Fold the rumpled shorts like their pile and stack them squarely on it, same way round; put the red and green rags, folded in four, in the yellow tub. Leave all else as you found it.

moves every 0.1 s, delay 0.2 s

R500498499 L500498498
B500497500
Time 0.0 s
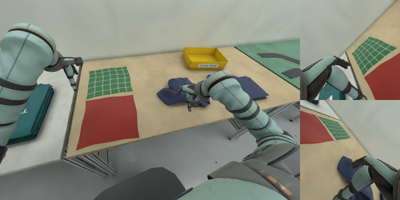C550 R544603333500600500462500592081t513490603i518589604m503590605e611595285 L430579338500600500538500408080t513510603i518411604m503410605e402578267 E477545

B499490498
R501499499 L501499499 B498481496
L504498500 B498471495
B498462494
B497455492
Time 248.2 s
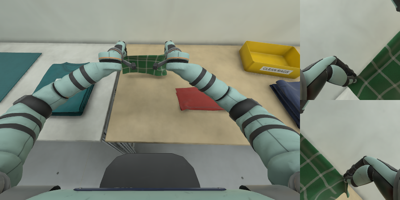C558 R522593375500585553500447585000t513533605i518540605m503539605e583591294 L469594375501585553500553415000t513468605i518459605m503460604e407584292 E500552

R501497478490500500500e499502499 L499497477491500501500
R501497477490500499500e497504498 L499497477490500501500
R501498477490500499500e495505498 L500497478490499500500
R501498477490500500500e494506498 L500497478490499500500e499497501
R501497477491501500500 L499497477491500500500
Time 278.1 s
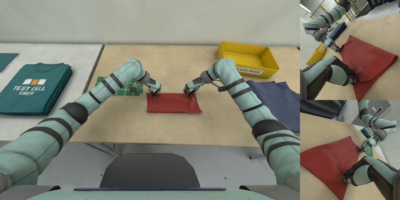C558 R555631342500600500400500500000t513534605i518542606m504541605e601598277 L507631341500600500400500500000t512467605i519458606m503460605e432597294 E500552

hold
hold
R499499500 L499499500
R499499502 L499500501
R500499501 L499500501
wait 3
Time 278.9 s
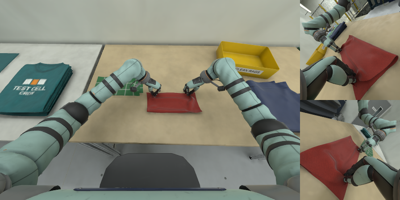C558 R555631342500600500400500500000t513534605i518542606m504541605e601597278 L507631342500600500400500500000t511467605i518458606m503460605e433596294 E500552

R501499500t504531483i497477488m500491495 L498499499t505467482i496522488m501510494
R502499500t502517492i499491495m499500498 L496499499t503482491i498509495m500500497
R503499499t501494499i500511501m499514501 L496499500t502505498i499490499m500488500
R503499499t500482500i500519500m500519501 L496499499t501517500i500482500m500481500
R503499499t500480500i499519499m500517500 L496499499t501520500i500482499m501482500
R502498499t500484500i498516498m500511500 L496499499i500485499m501483500
R502499499t500490500i498510498m500507500 L496499499
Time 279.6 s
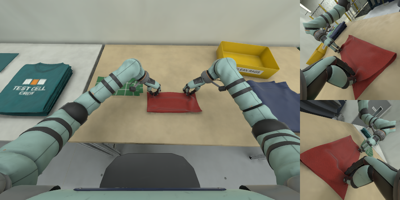C558 R556631343500600500400500500018t513525604i518555606m503556605e602597277 L506631342500600500400500500017t513475604i518445605m503446605e431596294 E500552

R502499499t500498500i499502500m501504500 L497499499i500499500m500498500
R502498499t500501500i501497501 L497499499t500500501i500502501m499502501
R502498499t500503500 L496498499t500498501i500503501m499503501
R502498499i501497500 L496498499
R502498499m500499500 L497499499t501491499i500504500m500502500
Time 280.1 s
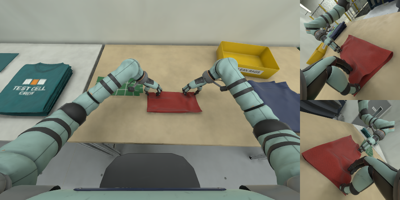C558 R558632343500600500400500500037t513515604i517564605m504565605e602597277 L504631342500600500400500500037t513486604i518436605m503436605e430597293 E500552

Ri500499500m499498500 Lt500499500i500501500
Rm499497500
R499499499 Li500499500
hold
hold
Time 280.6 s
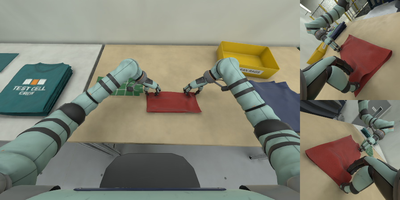C558 R559632343500600500400500500033t513516604i518562605m503562605e603597277 L504631342500600500400500500032t513483605i518438605m503437605e430597293 E500552

hold
R499495499 L499495499
R499491499 L499491499
R499487499 L499487499
R499484499 L499484499
R500482498 L499483499e501496504
R500483499 L499483499
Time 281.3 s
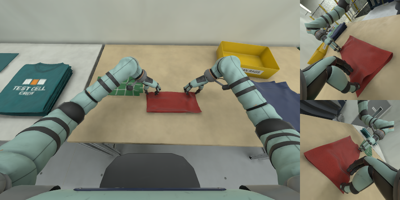C558 R559628342500600500400500500033t513516604i518562605m503562605e604594277 L503628342500600500400500500032t513483605i518438605m503438605e429594294 E500552

R499486499 L500486499
R499489499 L500490499
L499494498
R499497499
hold
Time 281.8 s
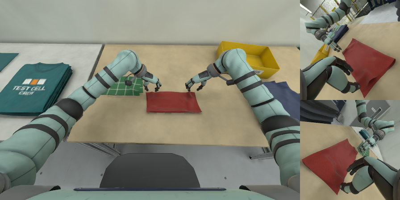C558 R559621342500600500400500500033t513516604i518562605m503562605e606591278 L503621342500600500400500500032t513483605i518438605m503438605e428592296 E500552

hold
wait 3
L499499500
hold
hold
hold
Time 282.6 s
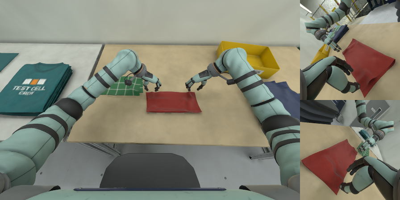C558 R559621342500600500400500500033t513516604i518562605m503562605e606591279 L503621342500600500400500500032t513483605i518438605m503438605e428592296 E500552

R497498498t500496500i500504500m500505500 L495498500t500505500i500495500m500495500
R494498496 L490497502
R490499495t500496500 L485497505
R488499494i500502500 L480498507
R486499493 L476498508
R484499493 L474497509
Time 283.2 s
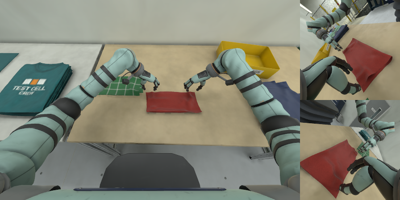C558 R555621341500600500400500500041t513513604i518566605m503567605e605592278 L498620344500600500400500500041t513487605i518434605m503433605e425592296 E500552

R484498493e493507501 L474498508
R484499492 L474499508
R484499492 L474498508
R485499493 L474498508
R485500493 L474499508
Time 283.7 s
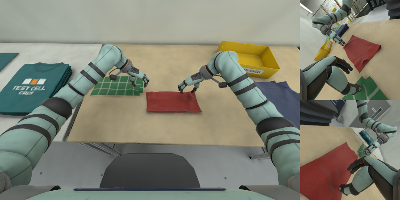C558 R547621337500600500400500500042t513512604i518567605m503567605e603595278 L485620349500600500400500500042t513488605i518433605m503433605e418590294 E500552

R484500492 L474500508
R485501493 L474502507
R486503493 L474503507
R485504493 L474504507
R485504493 L475506507
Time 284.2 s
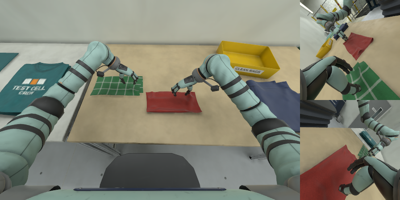C558 R539622334500600500400500500042t513512604i518567605m503567605e600597278 L470621354501600500400501500042t513488605i518433605m503433605e413588293 E500552

R487504493 L477506506
R489504494 L480505505
R491503495 L484504503
R494502496 L489502501
L495500500
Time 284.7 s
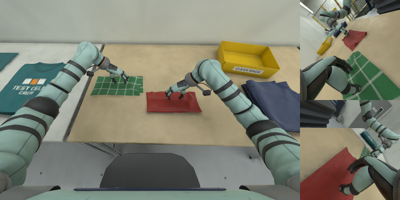C558 R532625331500600500400500500042t513512604i518567605m503567605e597600278 L458625358500600500400500500042t513488605i518433605m503433605e410587293 E500552

hold
R500499499
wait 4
L501498499
hold
hold
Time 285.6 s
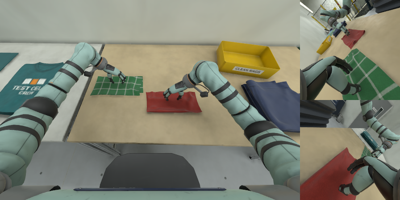C558 R531626330500600500400500500042t513512604i518567605m503567605e597600278 L456625359500600500400500500042t513488605i518433605m503433605e410587293 E500552

hold
R500500499
R500501499
R500503499e495505497
R500505499
R501505499
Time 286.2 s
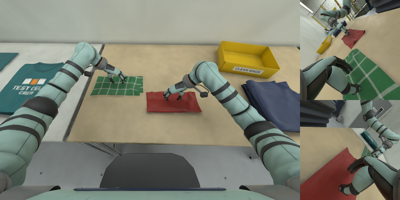C558 R531627330500600500400500500042t513512604i518567605m503567605e596601277 L456625359500600500400500500042t513488605i518433605m503433605e410587293 E500552

R501505499
R500505499
R500505499
R500504499
R500502499
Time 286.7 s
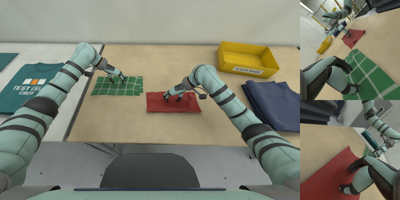C558 R531630331500600500400500500042t513512604i518567605m503567605e595603276 L456625359500600500400500500042t513488605i518433605m503433605e410587293 E500552

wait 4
R501499499
R501500499
R501500499m501499500
Rm501499501
hold
hold
Rt500502500i500498500m500498500
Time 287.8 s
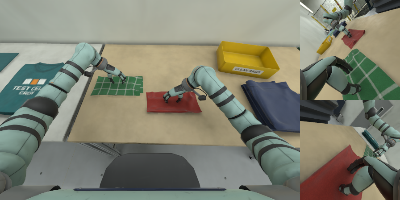C558 R531632331500600500400500500042t513512604i518567605m504567605e595604276 L456625359500600500400500500042t513488605i518433605m503433605e410587293 E500552

Rt500505500i500495500m500495500
hold
Rt500504500i500495500m500495500
Rt500504500i500495500m500495500
Rm500495500
Rt500504500i500495500m500495500
Rt500504500i500495500m500495500
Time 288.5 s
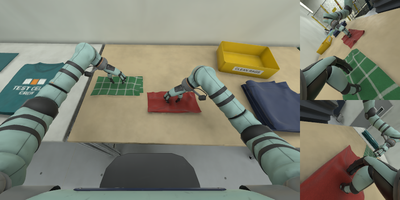C558 R531632331500600500400500500031t513517604i518560605m504560605e595604276 L456625359500600500400500500042t513488605i518433605m503433605e410587293 E500552

Rt500504500i500495500m500495500
Rt500504500i500495500m500495500
Rt500505500i500495500m500495500
Rt500505500i500495500m500495500
Rt500505500i500495500m500495500
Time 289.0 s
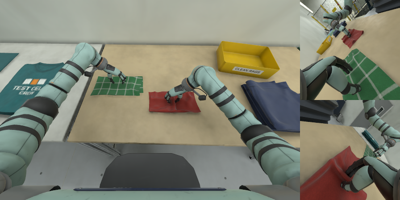C558 R531632331500600500400500500020t513521605i518553605m504553605e595604276 L456625359500600500400500500042t513488605i518433605m503433605e410587293 E500552

Rt500505500i500495500m500495500
Rt500506500i500494500m500495500
Rt500506500i500494500m500495500
Rt500507500i500493499m500495500
Rt500503499i500492498m500494499
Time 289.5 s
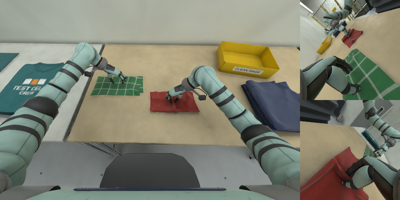C558 R531632331500600500400500500008t513526605i518547606m504546606e595604276 L456625359500600500400500500042t513488605i518433605m503433605e410587293 E500552

Ri499496499m500493499
Rt500511497i499493498m500497498
Rt502525492i498486494m500494496
Rt504535485i497479490m501491494
Rt504536481i497478487m501490493
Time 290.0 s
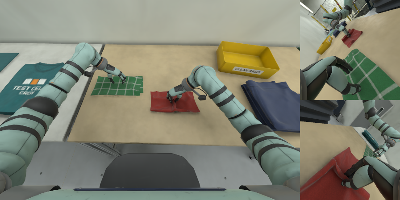C558 R531632331500600500400500500001t513528605i518541605m504541605e595604276 L456625359500600500400500500042t513488605i518433605m503433605e411587293 E500552

hold
hold
Rt505535481m501489494
hold
hold
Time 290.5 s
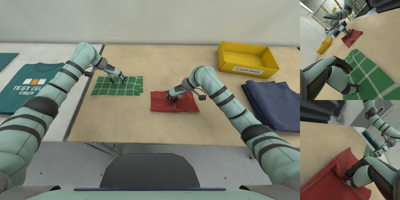C558 R531632331500600500400500500000t512530605i518542605m502542605e595604276 L456625359500600500400500500042t513488605i518433605m503433605e410587293 E500552

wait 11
R500500499
R500498499
R500495499
R500490499
R501487499
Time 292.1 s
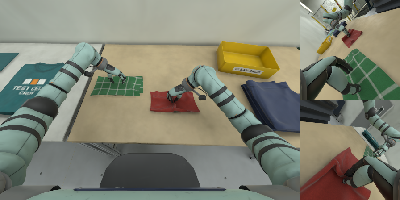C558 R531631331500600500400500500000t513530605i518542605m504542605e595603276 L456625359500600500400500500042t513488605i518433605m503433605e410587293 E500552

R501485499
R501484499
R500484499
R500484499
R501483499
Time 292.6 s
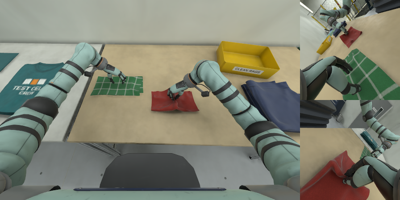C558 R532623331500600500400500500000t513530605i518542605m504542605e598599278 L456625359500600500400500500042t513488605i518433605m503433605e410587293 E500552

R500483499
R500484499
R500484499e500494506
R500483499e499495506
R500483500e500493506
